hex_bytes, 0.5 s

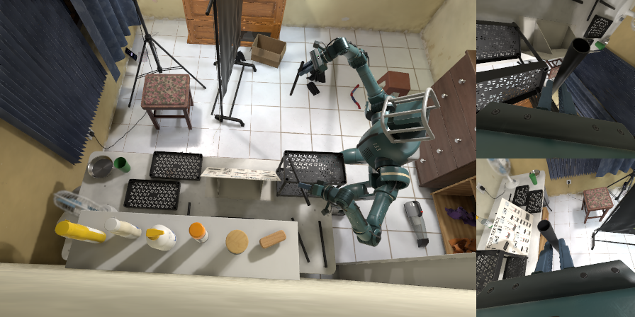R 332 1049 914, -71 70 -9, -13 0 99, 13. L 319 1176 363, -60 67 44, -76 -64 -6, 13. Base. Camera 1582, 2 92 39, 100 -2 0

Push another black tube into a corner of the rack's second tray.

800800800800800800FEF800800800800800800FFF78D3E1BCB
